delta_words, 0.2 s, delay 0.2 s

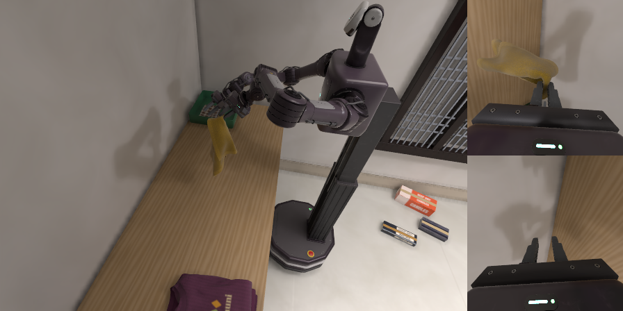R -131 796 1158, -76 61 -21, 62 78 3, 27. L -34 646 911, -69 71 15, -69 -71 15, 10. Base. Camera 1145, 2 70 71, 100 -2 0

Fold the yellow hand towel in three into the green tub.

R right 3 up 2 near 3 tipaway 0 L right 3 up 2 near 4 tipaway 0 close 4 B500501500
